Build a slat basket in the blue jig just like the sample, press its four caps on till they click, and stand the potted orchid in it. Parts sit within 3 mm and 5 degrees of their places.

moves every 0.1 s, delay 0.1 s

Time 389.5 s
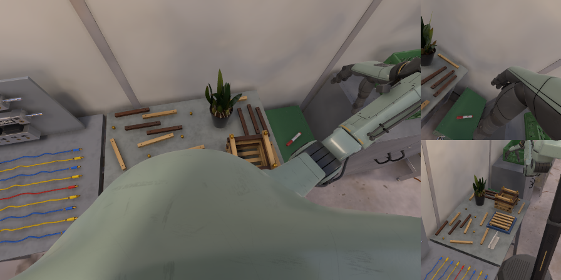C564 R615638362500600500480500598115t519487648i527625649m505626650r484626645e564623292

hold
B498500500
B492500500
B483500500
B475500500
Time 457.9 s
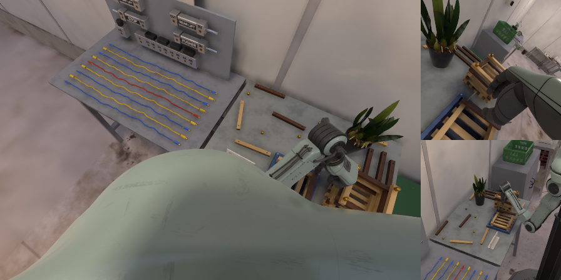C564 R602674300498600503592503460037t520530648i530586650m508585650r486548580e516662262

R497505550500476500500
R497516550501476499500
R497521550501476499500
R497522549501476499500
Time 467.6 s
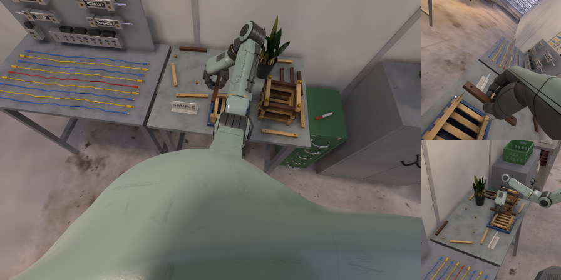C564 R503671399505600498401505513013t521543648i529575648m505574647r486548580e512631320

R501503499
hold
hold
hold
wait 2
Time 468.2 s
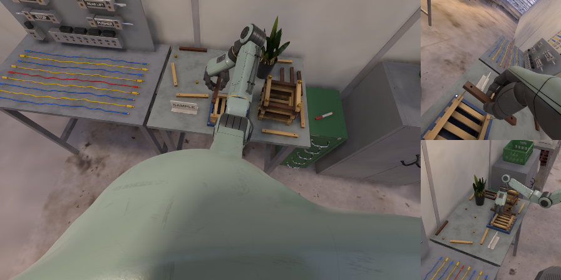C564 R504672399505600498401505513013t521543648i529575648m505574647r486548580e513632320

hold
R499504498500497500500
R499508496501495500500
R499509497501496500500
R499509498500497500500
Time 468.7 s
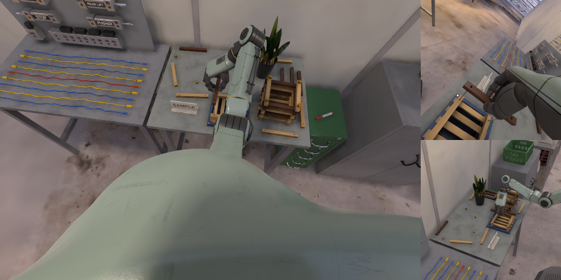C564 R503674398505600499401505510013t521543648i529575648m505574647r486548580e512632319

R499509499
R500508500
hold
R500501500
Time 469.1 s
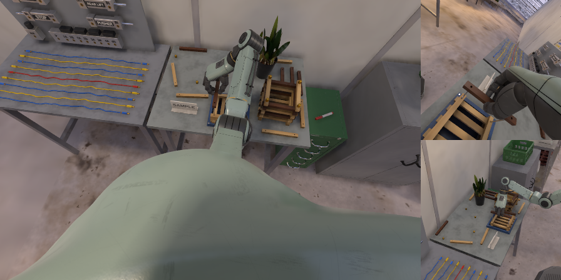C564 R503678398505600499400505507013t521543648i529575648m505574647r486548580e512632319

hold
hold
R500512500
R500525500
R500533499
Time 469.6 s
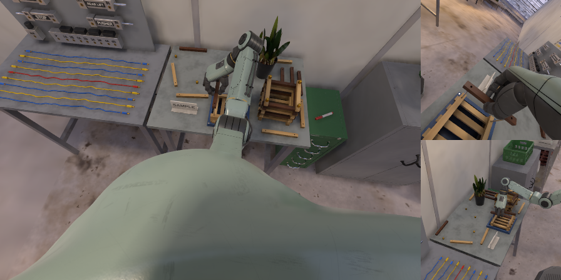C564 R503680398505600499400505507013t521543648i529575648m505574647r486548580e512633319

R500536499
R500536499
R500531500
R500522500
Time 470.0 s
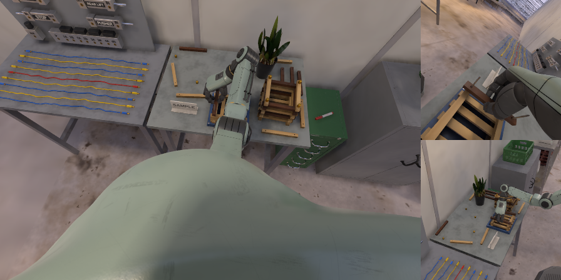C564 R503696398505600498400505507013t521543648i529575648m505574647r486548580e512633318

R500513500
R500507499
hold
hold
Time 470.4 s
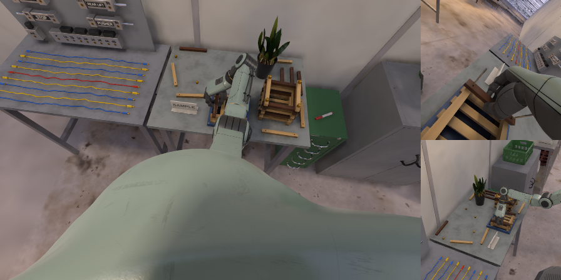C564 R503702398505600499400505507012t520543648i529575648m505574646r486548580e512633319

R500503499501500499500
R500501498503500499500
R500499498503500499500
R500497499503500500500
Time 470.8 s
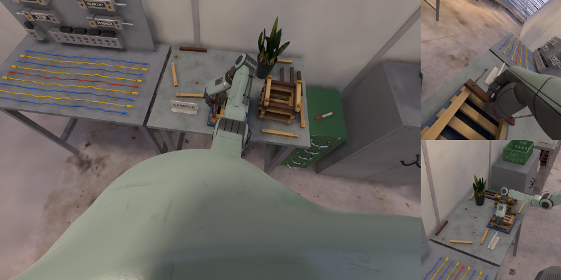C564 R503701398505600501400505507012t520543648i529575648m505574647r486548580e512635317

R500496499503500500500
R500494499503500499500
R499490499503500499500
R499486499503500500500
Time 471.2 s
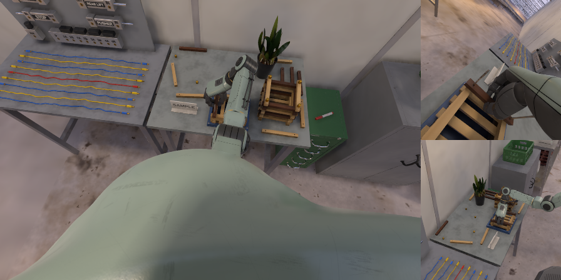C564 R503701397506600505400506507013t520543648i529575648m505574647r486548580e511638313

R499477500
R498469501501500500500
R499467500
R500466500
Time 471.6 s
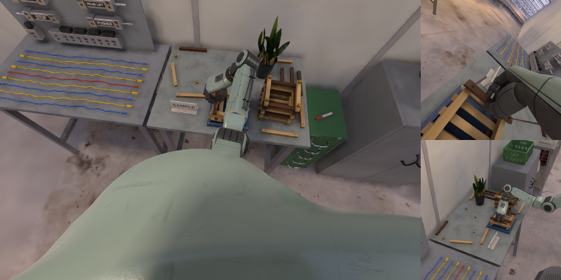C564 R503692397506599509400505508013t520541649i529574648m505573647r486548580e511639312

R501467500
R501472500
R500479500
R499489500
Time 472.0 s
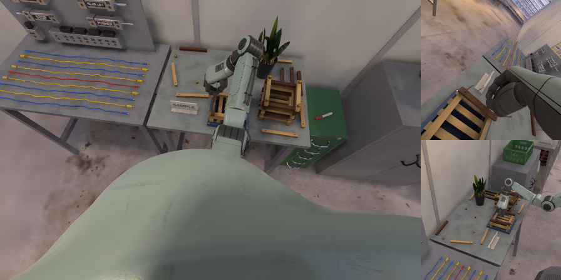C564 R503677398506599509400506508000t520556644i528569646m505568644r486548580e511638314

R499496500
R500500500
hold
R500500500t500493502i502504503m501503503
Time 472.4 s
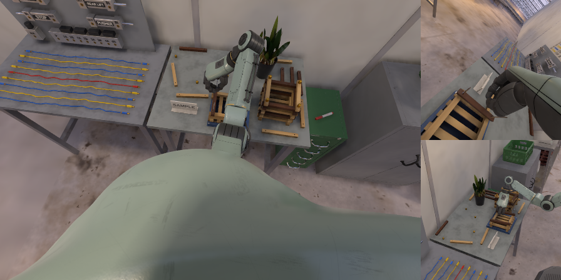C564 R503674398506599509400506508000t520556644i528569647m505567644r486548580e511637315

R499504500499501501500t499478504i502509503m502511505
R497511501497502502500t499476504i502511503m503514505
R496516502496502502500t499479503i501510501m502513503
R496516502496503502500
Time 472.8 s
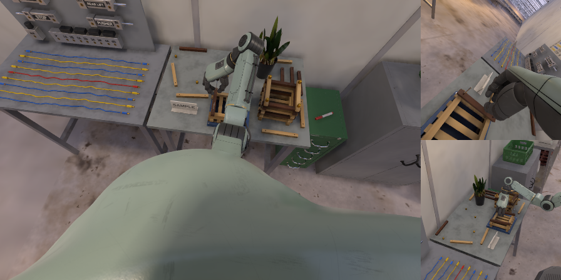C564 R503677398505600506401504509019t520539648i530577650m507577649r486548580e511637315

R497516502496503503500
R497516501496503503500
R497515501496503502500
R497513500496502502500
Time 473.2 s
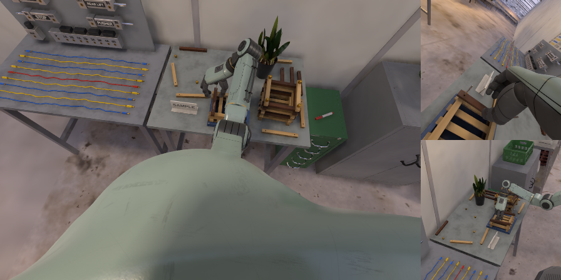C564 R501684398501600499401501513036t519529649i531583650m508584650r486548580e512635316

R498507501
R499502500
hold
hold
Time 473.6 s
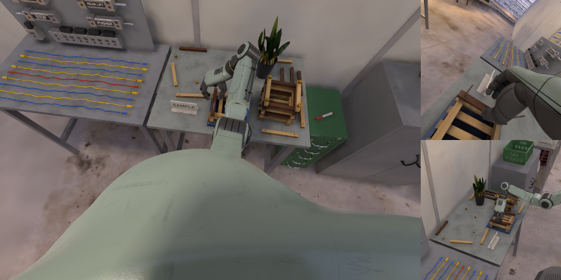C564 R500688398499600496401500515036t519528649i531583650m508584650r486548580e512634318

R500500500
hold
hold
hold
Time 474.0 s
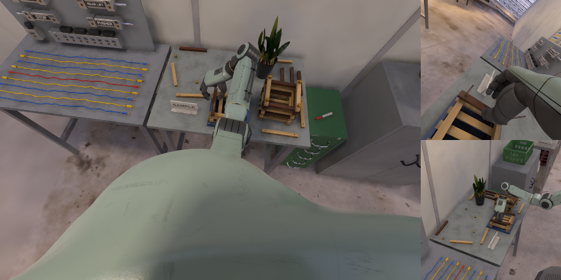C564 R500688398499600496401500515036t519528649i531583650m508584650r486548580e512634317

R500509500
R501519501
R501522501
R501520501
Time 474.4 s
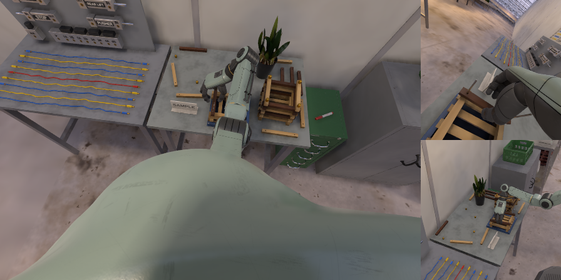C564 R500693398499600495401500515036t519528649i531583650m508584650r486548580e512634318

R504514499
R507506498
R508501498
R507501499
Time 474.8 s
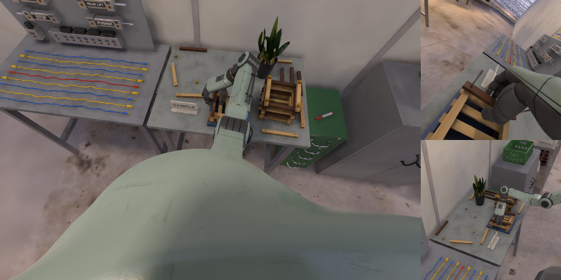C564 R502698398499600496401500515036t519528649i531583650m508584650r486548580e513633318

R507501499
R508500499
R509500499m500499500
R508500499
